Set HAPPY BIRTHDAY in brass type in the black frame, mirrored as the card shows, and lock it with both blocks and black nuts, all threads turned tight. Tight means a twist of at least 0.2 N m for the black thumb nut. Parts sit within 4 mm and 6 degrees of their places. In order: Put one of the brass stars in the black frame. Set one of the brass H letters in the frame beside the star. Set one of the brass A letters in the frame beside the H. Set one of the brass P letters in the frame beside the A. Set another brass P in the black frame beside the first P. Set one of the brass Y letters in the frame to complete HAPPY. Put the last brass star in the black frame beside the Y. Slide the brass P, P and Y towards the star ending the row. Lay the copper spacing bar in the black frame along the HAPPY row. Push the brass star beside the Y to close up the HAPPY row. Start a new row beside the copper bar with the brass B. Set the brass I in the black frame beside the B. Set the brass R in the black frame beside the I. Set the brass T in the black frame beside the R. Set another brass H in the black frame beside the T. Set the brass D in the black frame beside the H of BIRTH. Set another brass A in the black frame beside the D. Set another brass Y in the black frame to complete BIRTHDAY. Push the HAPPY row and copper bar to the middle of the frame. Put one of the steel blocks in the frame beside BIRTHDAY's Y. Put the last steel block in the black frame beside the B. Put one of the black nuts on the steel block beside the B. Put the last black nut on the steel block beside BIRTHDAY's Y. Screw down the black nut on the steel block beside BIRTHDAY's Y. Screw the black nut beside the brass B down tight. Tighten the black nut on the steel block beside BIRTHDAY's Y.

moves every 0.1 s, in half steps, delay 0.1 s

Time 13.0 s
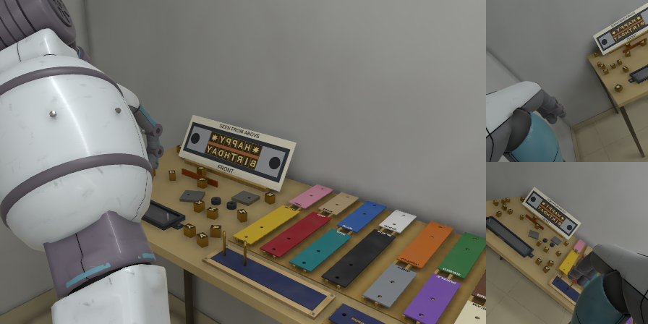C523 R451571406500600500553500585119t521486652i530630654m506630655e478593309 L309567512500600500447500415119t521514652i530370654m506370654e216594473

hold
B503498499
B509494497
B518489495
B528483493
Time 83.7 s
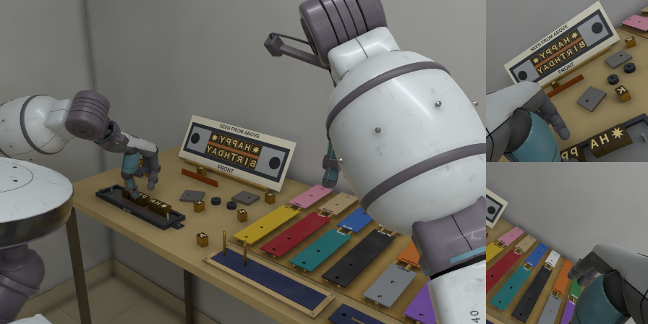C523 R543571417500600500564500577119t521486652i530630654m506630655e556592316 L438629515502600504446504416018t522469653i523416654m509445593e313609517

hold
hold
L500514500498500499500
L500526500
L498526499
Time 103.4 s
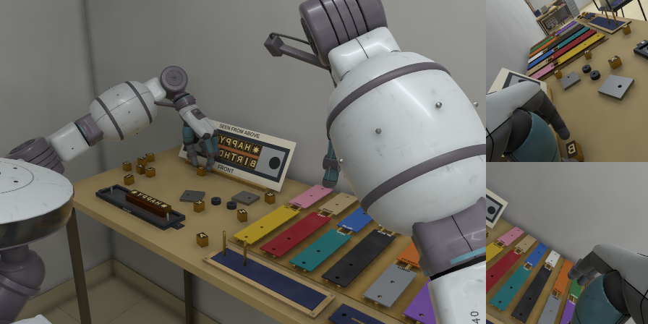C523 R543571417500600500564500577119t521486652i530630654m506630655e556593317 L471635565502600497420503559018t521469653i523415654m509446593e364620528

L500508500
L500502500
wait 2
Lt500496500i500502500
Lt500493500i500505500
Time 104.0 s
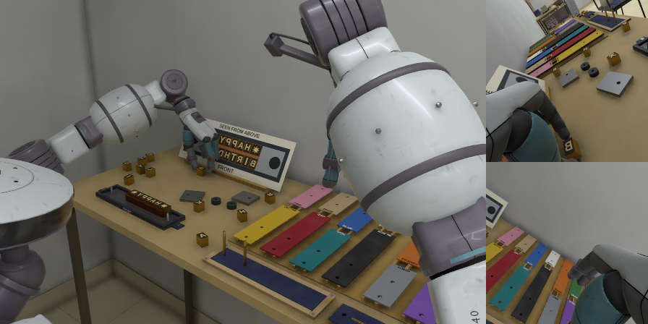C523 R543571417500600500564500577119t521486652i530630654m506630655e556593317 L471636565503600498419504559017t521468653i523416654m509446593e364621528

Lt500495500i501508500
Lt500496500i500504500
Lt500497500i500504500
Lt500499500i500501500
Lt501495498i501506498m500500497
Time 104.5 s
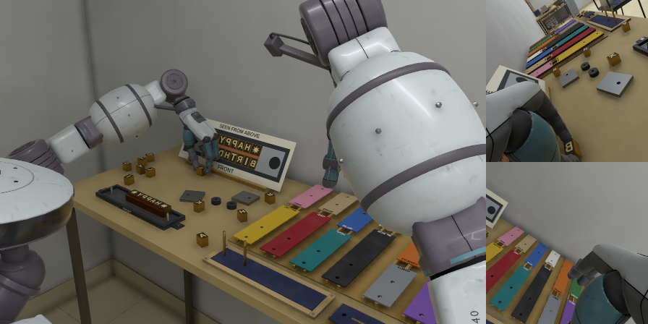C523 R543571417500600500564500577119t521486652i530630654m506630655e556593317 L471636565503600498419504559009t521463653i523421655m509446593e364621528

Lt501490497i502510497m500501496
L500492500m500500496
L500476500t501490498i501510498m500500496e501482498
L500458500m500500496
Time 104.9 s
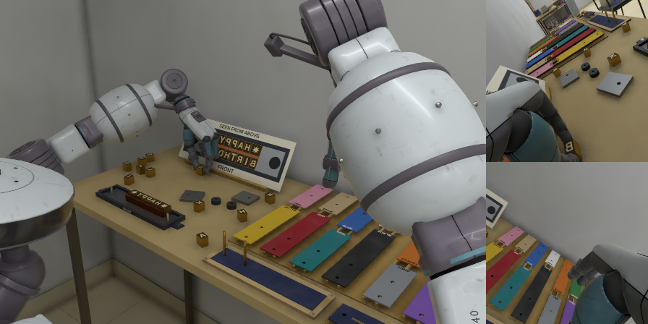C523 R543571417500600500564500577119t521486652i530630654m506630655e556593317 L471635565503600497420504559007t521462653i524423654m509446588e364621528

L498446499t501490497i501510497m500500496
L492440489500492500500m500500496
L475438477500478500500
L456438462500462500500m500500496e412484494
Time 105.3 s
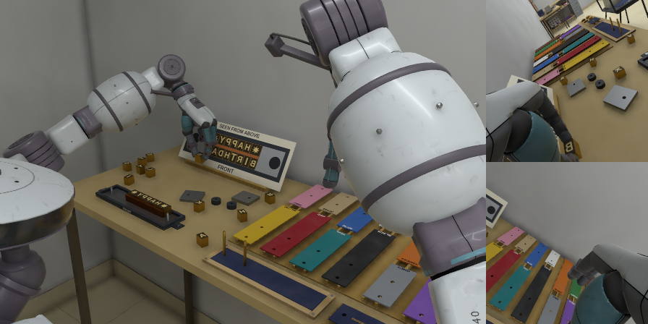C523 R543571417500600500564500577119t521486652i530630654m506630655e556593317 L469622563503600498415503553007t522462653i524423654m509446583e362614528

L439440447500446500500e380484488
L429446438500438500500e364486479
L427450433499436497500m500499498e369486472
L427456433498434499500e385484468
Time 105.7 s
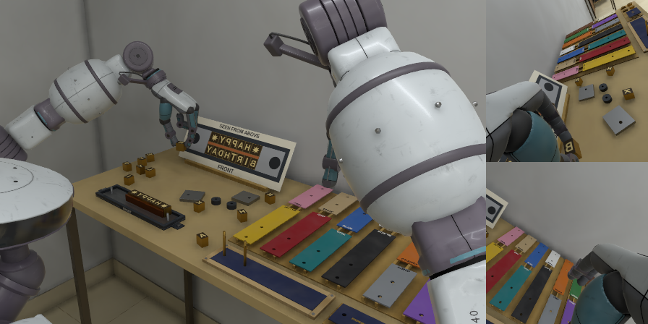C523 R543571417500600500564500577119t521486652i530630654m506630655e556593317 L454609551503600500401503512007t522462652i524423654m509445579e335611524

L427456433498434499500e397482465
L427454433498436499500e410482465
L427454433498436499500e434488471
L427456433500434500500e455494479
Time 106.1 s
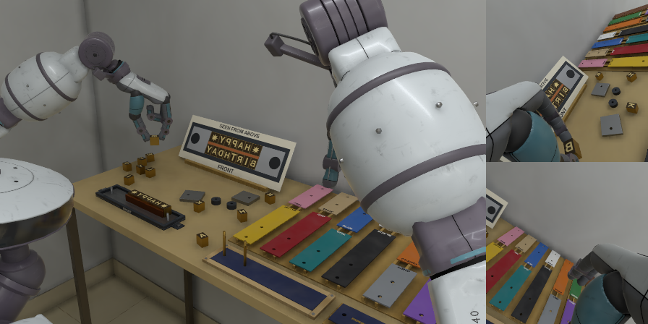C523 R543571417500600500564500577119t521486652i530630654m506630655e556592317 L438599537503600501407504464008t522462652i524423654m509445578e316607517

L428464436499434502500e463488480
L430484437497436501500e462484478
L432514437499438502500
L449552454499454502500
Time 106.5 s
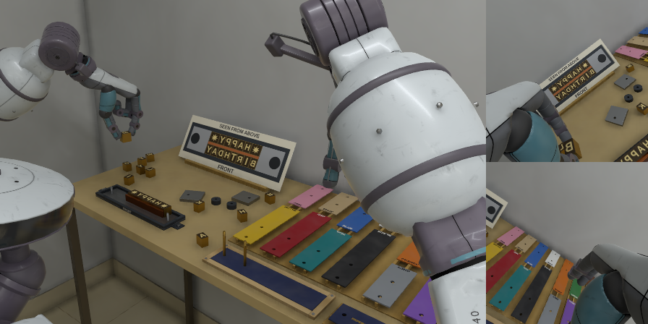C523 R543571416500600500564500577119t521486652i530630654m506630655e556593317 L422597523503600503435505424008t522462652i524423654m509445578e306606513

L478590481499478502500
L496612498
L502612501e461534480
L500592500e467524480
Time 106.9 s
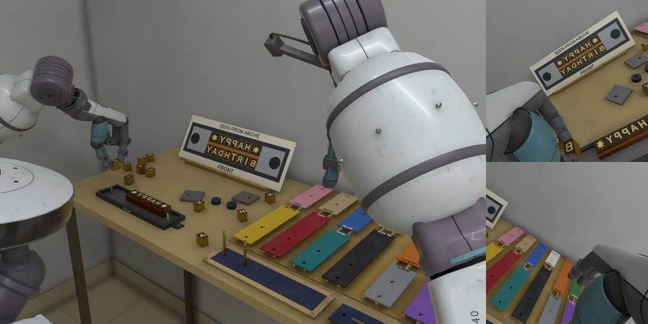C523 R543571417500600500564500577119t521486652i530630654m506630655e556593317 L419618521502600503443504418008t522462652i524423654m509445578e298613509

L498566499
L500542500
L501518498
hold
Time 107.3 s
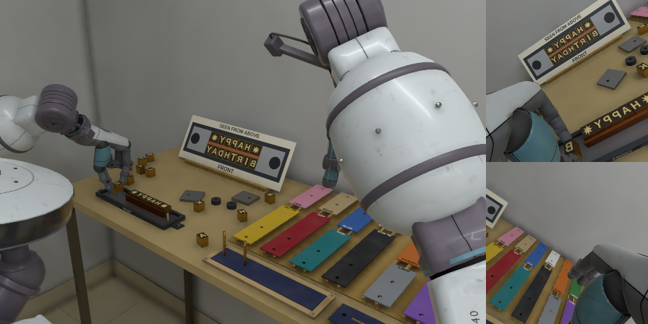C523 R543571417500600500564500577119t521486652i530630654m506630655e556593317 L419628521502600503442504418008t522462652i524423654m509445578e294616507

L500498500
hold
L499504502
L498514504504500497500
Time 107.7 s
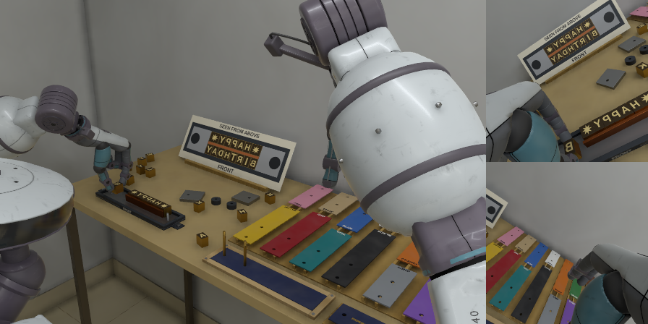C523 R543571417500600500564500577119t521486652i530630654m506630655e556593317 L419628521502600503442504418008t522462652i524423654m509445578e294616507

L498522504504500495500
L499524502
L501520498
L501514494
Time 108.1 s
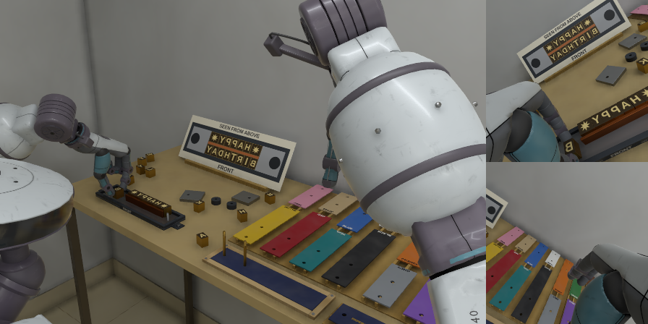C523 R543571417500600500564500577119t521486652i530630654m506630655e556593317 L419633521504600505443507418008t522462652i524423654m509445578e291618505

L499508493
L502504492
L505502494
hold
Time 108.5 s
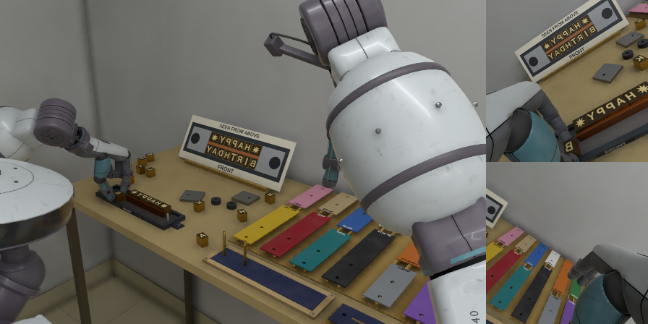C523 R543571417500600500564500577119t521486652i530630654m506630655e556593317 L420634520504600505443507418008t521462652i524423654m509445578e292618505

hold
hold
L500500500502500501500t501495499i501505499
Lt499500500i500501500
L500500500501498503500t500501500i500499500
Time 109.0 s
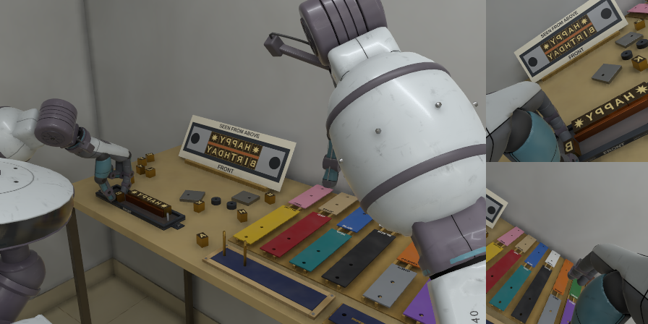C523 R543571417500600500564500577119t521486652i530630654m506630655e556593317 L420634520504600506442507418008t521462652i524422655m509445578e292618505

L500502500501498503500
L501500498501500503500t500501500i500499500
L500496500t500501500i500499500
L500486500t500504500i499497500
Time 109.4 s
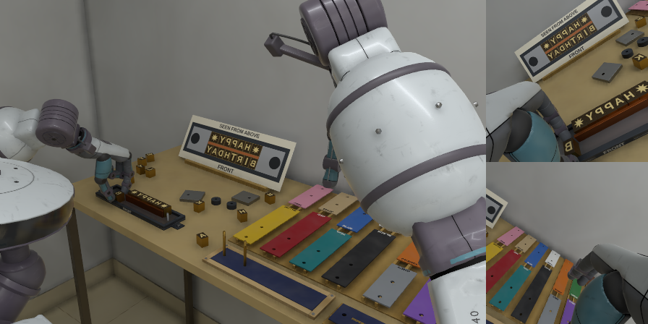C523 R543571417500600500564500577119t521486652i530630654m506630655e556593317 L420634520502600506443506418010t521464653i523421655m509445578e293618506

L500474500
L500464500i499497500m500501505
L498458504i500498500m500502508
L495460520500496500500t501501501i500498500m500502509e508486506
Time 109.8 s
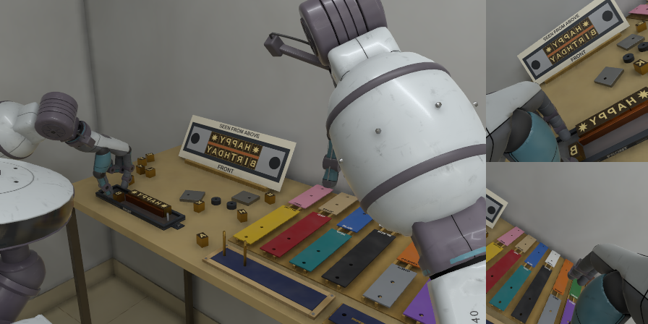C523 R543571417500600500564500577119t521486652i530630654m506630655e556593317 L420628520502600506443506418015t521467653i523417655m509445582e295616507

L493466539498494499500m500500507e509488504
L488480563498490499500t500501500m499499505e503498504
L484496581497486501500m499500503e499504502
L483516589497484501500m500499503e496506500
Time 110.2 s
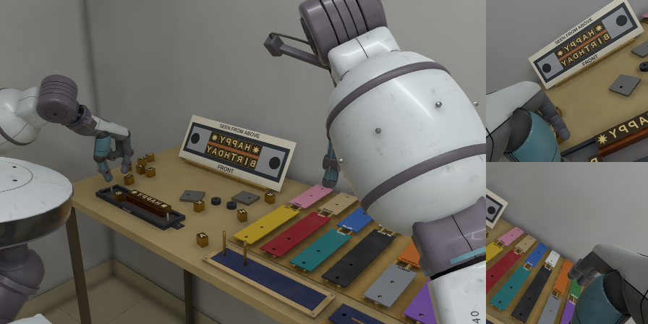C523 R543571416500600500564500577119t521486652i530630654m506630655e556593317 L418622530502600505448505415017t521468653i523415655m509446590e296615508

L484530583498484499500
L487530562500488500500
L491522542500492500500
L495510520
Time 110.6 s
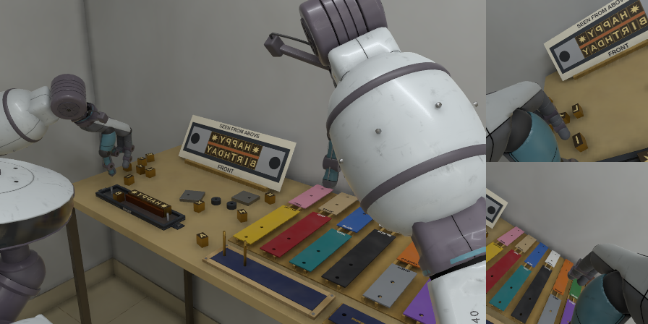C523 R543571417500600500564500577119t521486652i530630654m506630655e556593317 L415627545502600503456503410018t521469653i523415655m509445593e295617508

hold
L500500500
hold
L504500502
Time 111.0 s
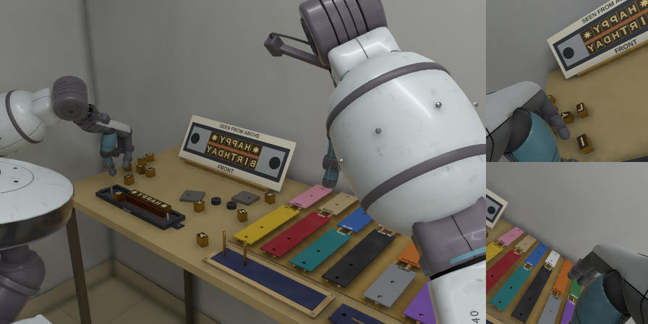C523 R543571417500600500564500577119t521486652i530630654m506630655e556593317 L415628547502600503457503410018t521469653i523415655m509445593e295617507

L520502505
L533508509
L526524506
L510536502
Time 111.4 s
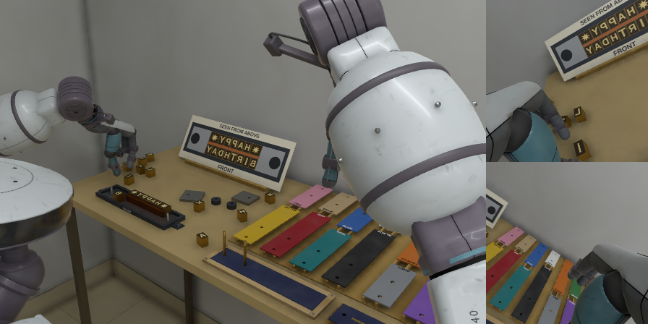C523 R543571416500600500564500577119t521486652i530630654m506630655e556593317 L419630549502600503457503410018t521469653i523415655m509445593e299617510

L500532500
L498520499501500498500
L500508500
L500502500
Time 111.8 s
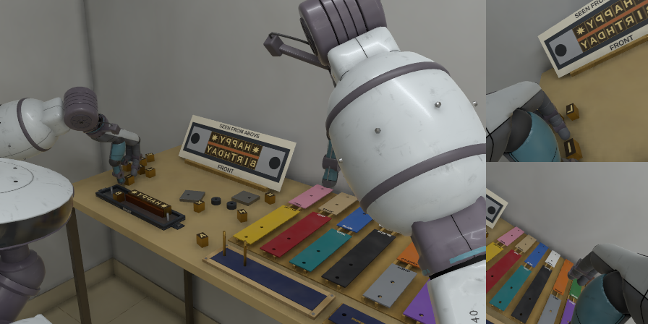C523 R543571417500600500564500577119t521486652i530630654m506630655e556593317 L420635549502600503457504410018t521469653i523415655m509445593e298619509

hold
hold
Lt500499500i500502500
Lt500496500i500505500
Lt500492500i500505500
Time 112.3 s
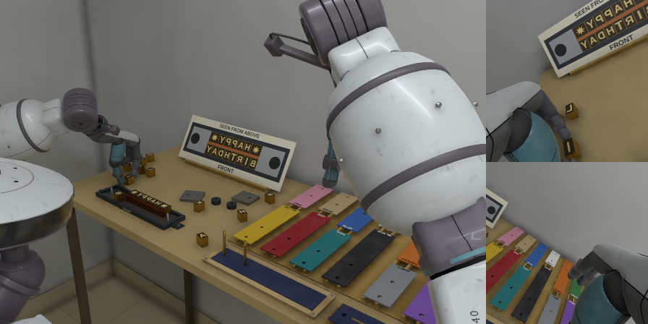C523 R543571417500600500564500577119t521486652i530630654m506630655e556593317 L420635549502600503457504410015t521467653i523417655m509445593e297619509

Lt500495500i501505500
Lt500497500i501505500
Lt500501500i500502500
Lt500496499i500505498m500500498
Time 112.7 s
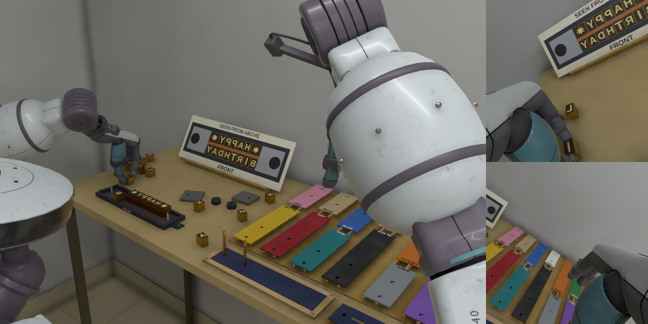C523 R543571417500600500564500577119t521486652i530630654m506630655e556593317 L420635549502600503457504410010t521464653i524422655m509445593e297619509

Lt501490497i501509497m500501496
L500498500t501489497i501510497
L500484500t501489497m500500496
L500466500m500500496
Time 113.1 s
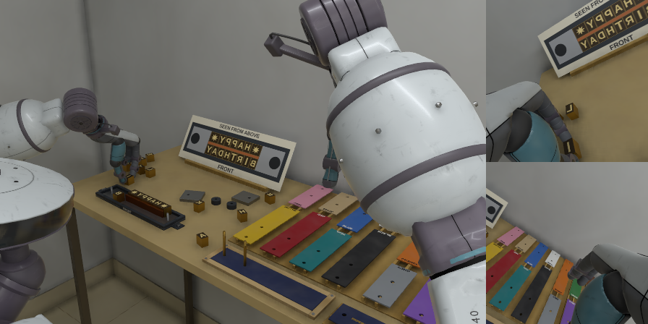C523 R543571417500600500564500577119t521486652i530630654m506630655e556593317 L420634549502600503458504410007t521462652i524423654m509446588e298619509

L500452500m500500496e510482507
L500446496i502510497m500500496
L500450482502504501500
L496464461500508500500m500500496
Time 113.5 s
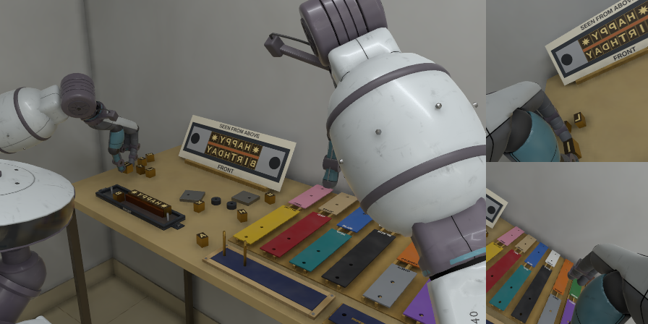C523 R543571417500600500564500577119t521486652i530630654m506630655e556593317 L420625548502600503457504410007t521462652i524423654m509446584e300616510

L493482439500512500500
L491496425500514500500m500499497
L492516423500516500500
L492530428497514501500
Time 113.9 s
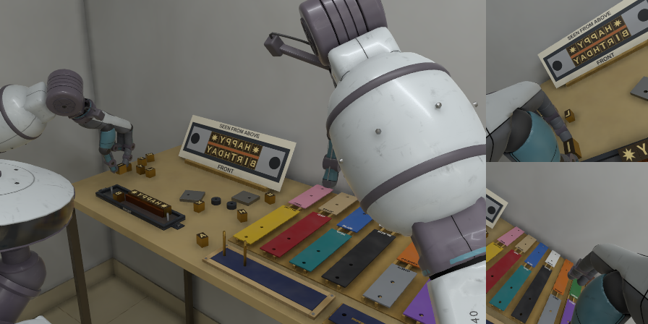C523 R543571417500600500564500577119t521486652i530630654m506630655e556593317 L418623532503600504448505415008t521462652i524423654m509445580e295616507

L495530445497510501500
L496522465498508499500e480500486
L499512484
hold
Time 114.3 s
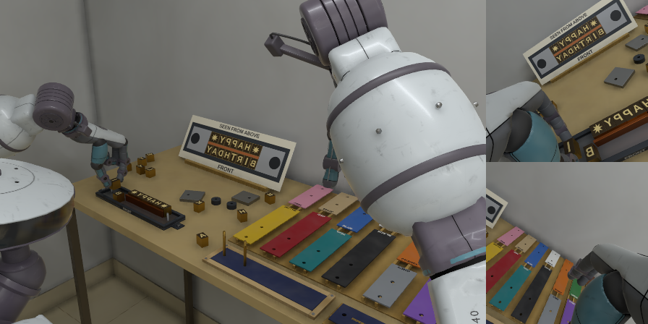C523 R543571417500600500564500577119t521486652i530630654m506630655e556592317 L416627524503600504443505418008t521462652i524423654m509445579e291617505

hold
L500500500
hold
L498500499500498500500
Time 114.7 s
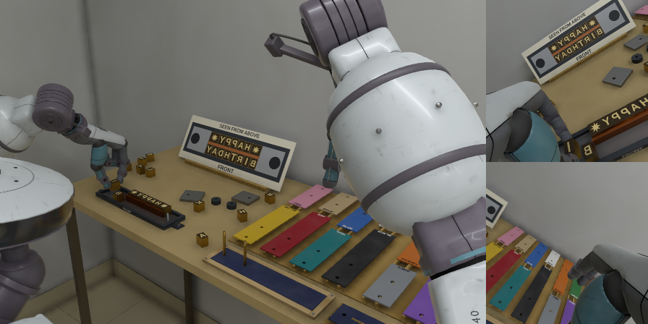C523 R543571417500600500564500577119t521486652i530630654m506630655e556593317 L416628524503600503443504418008t521462652i524423654m509445579e291617505

L497502501500494500500
L499512502
L500520500
L500524500
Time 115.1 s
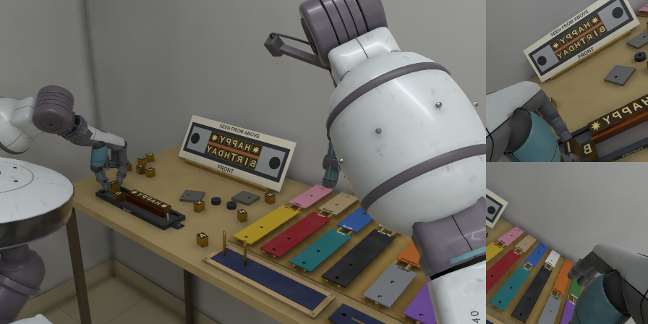C523 R543571417500600500564500577119t521486652i530630654m506630655e556593317 L416630524503600503445504417008t521462652i524423654m509445579e291617504

L500524500
L499518497t502490498m500499499
L499510493
L502504490
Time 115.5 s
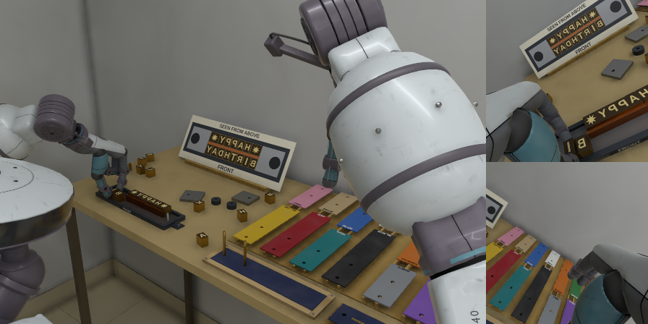C523 R543571417500600500564500577119t521486652i530630654m506630655e556593317 L416634523503600503445504417008t522462653i524423654m509444579e290618504

L509500491
L515500487
L518500486
L514500489
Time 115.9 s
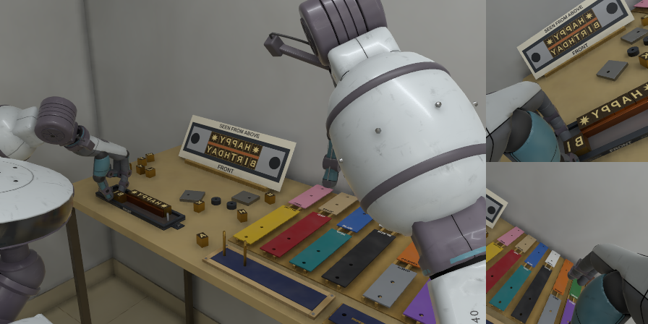C523 R543571417500600500564500577119t521486652i530630654m506630655e556593317 L419634521503600503445504417008t522462653i524423654m509444579e292618505

L508502493
hold
hold
hold
L501502498502500501500t501495499i500505499
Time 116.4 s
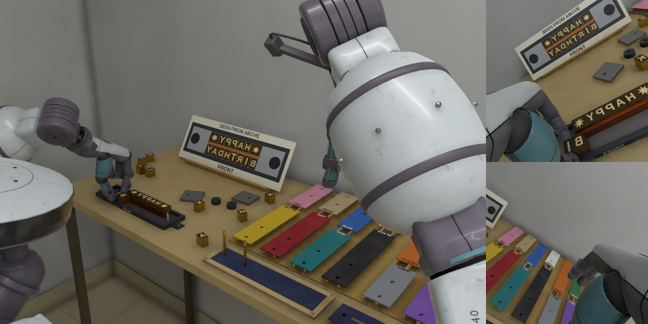C523 R543571417500600500564500577119t521486652i530630654m506630655e556593317 L420635520503600503445504417008t522461653i524423654m509444579e293618506

Lt501500500i500501500
L500500500501500503500t500501500i500499500
L500500500501500503500t500501500
Lt500501500
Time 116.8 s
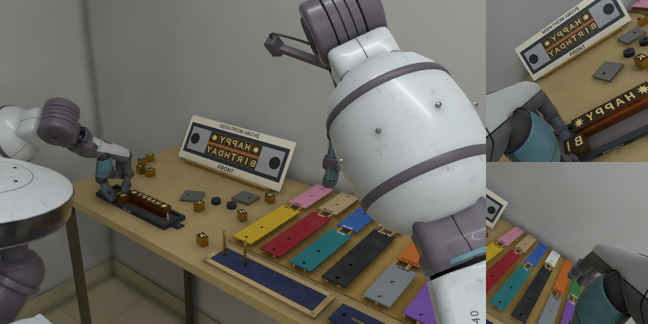C523 R543571417500600500564500577119t521486652i530630654m506630655e556593317 L420635520502600504445505417010t522463653i524420655m509444579e294618507

L500496500t500501500i500499500
L500486500t500505500i500496500
L500474500t500504500i499496500
L500464500t500503500m500501503
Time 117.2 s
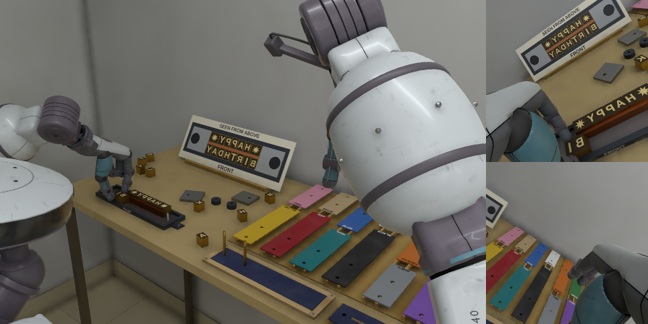C523 R543571417500600500564500577119t521486652i530630654m506630655e556593317 L420632520502600505445505417016t521467653i523417655m509444579e295617507

L506458501500502500500t500502500m500501507e517482510
L530458503502514501500i500499500m500500507e530480521
L557460506500530500500m500500508e545482527
L588476510499548502500m500500503e558490536
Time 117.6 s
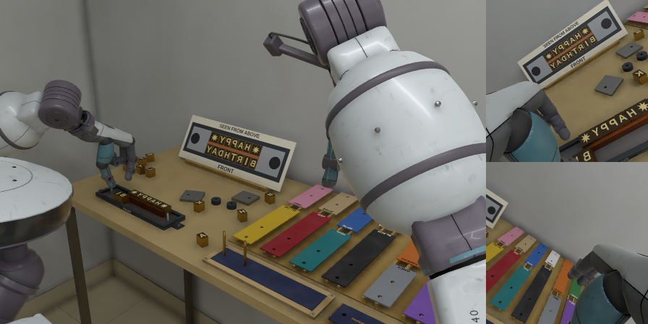C523 R543571416500600500564500577119t521486652i530630654m506630655e556593317 L426623520502600505436505423018t521468653i523416655m509445587e301614511

L609488513500558500500m499500503e572496540
L618498513498562499500m499500503e580500542
L619500514499564497500
L618504513499564497500m500500502
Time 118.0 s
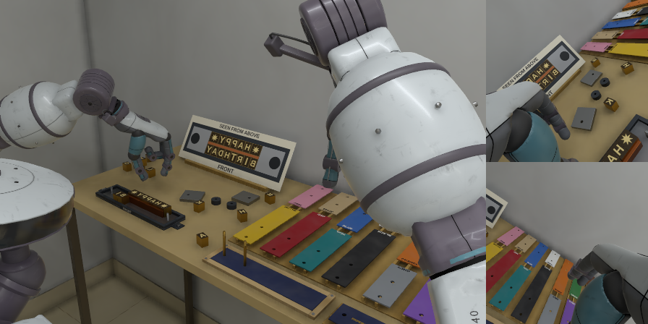C523 R543571417500600500564500577119t521486652i530630654m506630655e556593317 L450621522502600503409503459018t521468653i523415655m508445591e319613520

L619504514499564497500m500501502
L619504514499564497500
L619504514499564497500e626508528
L619504514499564497500e636508521
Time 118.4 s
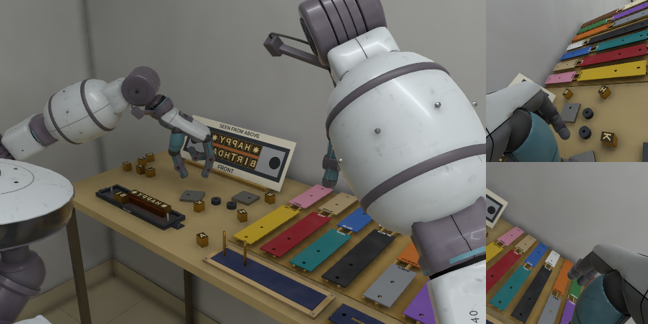C523 R543571417500600500564500577119t521486652i530630654m506630655e556593317 L473622524503600501400503501017t521468653i523415655m508446593e338615525

L620502512501562498500e646506513
L620504512500562500500e656504502
L618504513500562500500e668496490
L609516511501558498500e660498479
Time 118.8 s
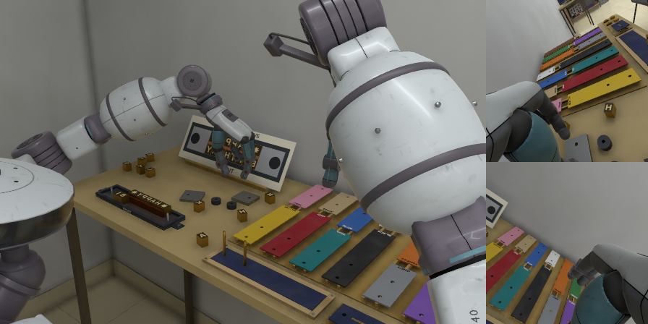C523 R543571417500600500564500577119t521486652i530630654m506630655e556593317 L502622526503600497415504552017t521468653i523415655m508446593e380615527

L597526510503552499500
L575526509503540499500
L552520507502528501500
L524510505502514501500
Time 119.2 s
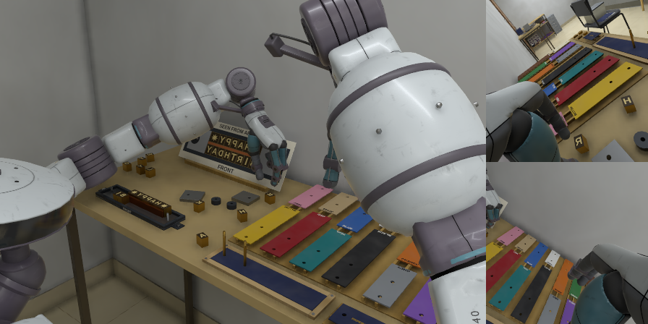C523 R543571417500600500564500577119t521486652i530630654m506630655e556593317 L519628527502600496435505576017t521468653i523415655m508446593e406615519

hold
L499498502503500499500
hold
hold
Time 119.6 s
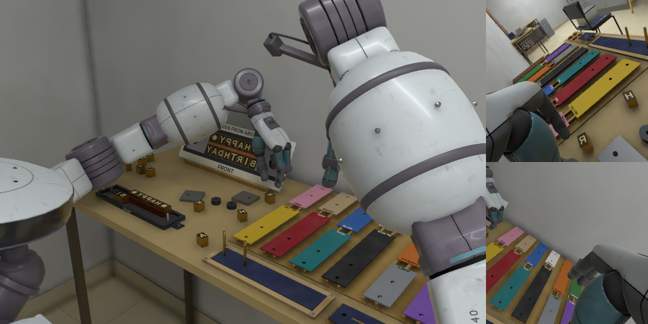C523 R543571417500600500564500577119t521486652i530630654m506630655e556593317 L520628527503600497437504577017t521468653i523415655m508446593e408615519

L498504477
L495512458
L496526467501500503500
L498538490e487516505
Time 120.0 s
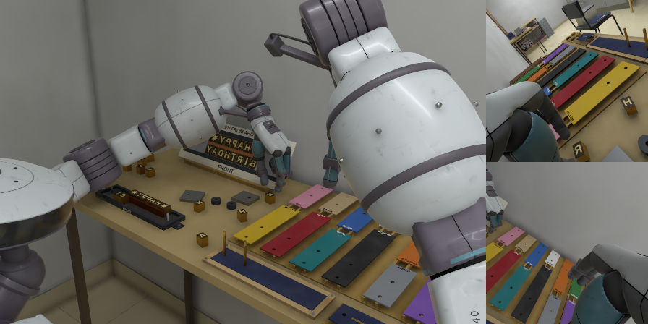C523 R543571416500600500564500577119t521486652i530630654m506630655e556593317 L519631521502600498437503577017t521468653i523415655m508446593e405618520

L502534501
L500520500498500499500
L501508498
L500502500
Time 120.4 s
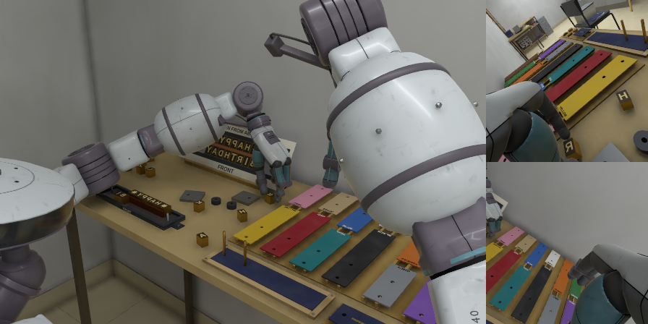C523 R543571417500600500564500577119t521486652i530630654m506630655e556593317 L519636521502600497436503577017t521468653i523415655m508446593e404620521

hold
hold
Lt500498500i500504500
Lt500494500i500505500
Lt500491500i500505500
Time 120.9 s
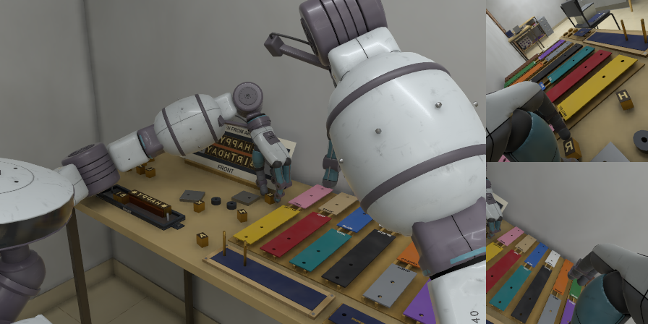C523 R543571417500600500564500577119t521486652i530630654m506630655e556593317 L519636521502600497436504577014t521466653i523418655m508446593e404620521

Lt500497500i500505500
Lt500497500i501505500
Li500504499m500500499
Lt501493498i501507498m500500497
